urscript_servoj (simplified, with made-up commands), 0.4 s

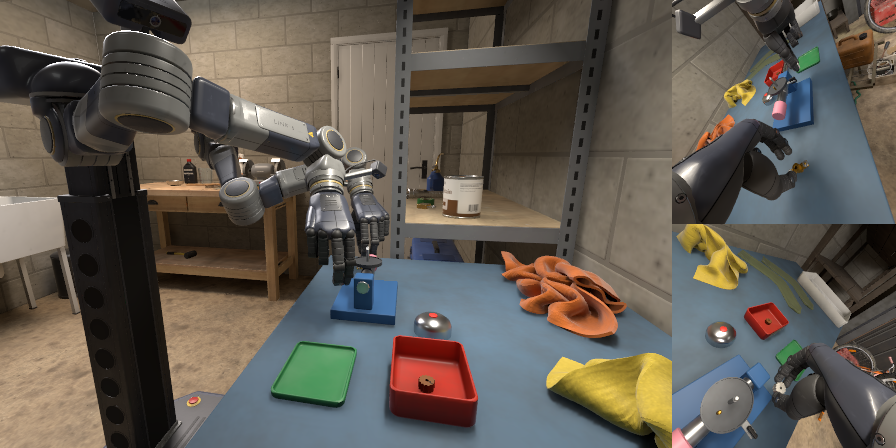R joints 25 97 -104 82 70 -100 128, 545 -206 83, 0 0 -100, 32 -95 0, 12, tips 15 33 124, 24 59 125, 6 60 125, -10 40 60, -21 40 55. L joints -43 62 66 77 -16 -99 -79, 561 27 55, 3 -5 -100, -44 90 -6, 23, tips 15 -28 124, 23 -66 125, 7 -66 125, -10 -40 66, -21 -39 60. Torso joints 547. Base. Camera 637 -707 279, -19 96 -21, 98 19 -1
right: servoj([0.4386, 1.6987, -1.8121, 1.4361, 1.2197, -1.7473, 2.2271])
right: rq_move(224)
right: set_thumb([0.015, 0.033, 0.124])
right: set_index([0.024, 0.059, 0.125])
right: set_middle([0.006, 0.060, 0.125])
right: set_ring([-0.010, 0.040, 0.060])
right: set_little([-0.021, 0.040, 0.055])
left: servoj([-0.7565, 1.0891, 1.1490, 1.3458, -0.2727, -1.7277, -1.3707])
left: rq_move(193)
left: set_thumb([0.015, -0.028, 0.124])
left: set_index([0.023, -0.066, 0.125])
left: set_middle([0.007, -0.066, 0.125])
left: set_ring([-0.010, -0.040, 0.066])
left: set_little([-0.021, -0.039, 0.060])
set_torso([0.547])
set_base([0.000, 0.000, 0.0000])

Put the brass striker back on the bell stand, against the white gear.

right: servoj([0.4683, 1.8257, -1.7337, 1.4859, 1.2626, -1.7343, 2.0375])
right: rq_move(255)
right: set_thumb([0.016, 0.041, 0.122])
right: set_index([0.023, 0.054, 0.124])
right: set_middle([0.006, 0.056, 0.124])
right: set_ring([-0.010, 0.041, 0.058])
right: set_little([-0.021, 0.041, 0.052])
left: servoj([-0.7562, 1.0887, 1.1493, 1.3445, -0.2723, -1.7262, -1.3708])
left: set_middle([0.007, -0.067, 0.125])
left: set_ring([-0.010, -0.040, 0.065])
set_base([0.000, 0.000, -0.0001])
